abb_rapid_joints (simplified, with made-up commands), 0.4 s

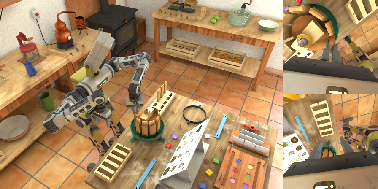R joints 126 66 -93 113 -63 112 141, 341 -292 352, 0 0 -100, -100 0 0, 58. L joints 116 6 -103 88 116 -82 23, 402 -42 249, 0 0 -100, -81 -58 0, 10. Torso joints 410. Base. Camera 1005 -924 1358, -39 63 -67, 86 50 -3
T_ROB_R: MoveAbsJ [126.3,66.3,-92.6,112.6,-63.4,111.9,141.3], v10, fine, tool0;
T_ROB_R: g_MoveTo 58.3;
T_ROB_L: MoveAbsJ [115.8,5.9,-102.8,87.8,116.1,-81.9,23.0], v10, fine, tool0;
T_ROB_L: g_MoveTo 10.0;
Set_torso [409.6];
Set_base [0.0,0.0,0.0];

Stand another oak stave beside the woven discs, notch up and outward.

T_ROB_L: MoveAbsJ [113.9,5.7,-103.8,88.4,114.6,-80.5,23.4], v50, fine, tool0;
T_ROB_L: g_MoveTo 0.0;
Set_base [-0.1,-0.1,0.0];
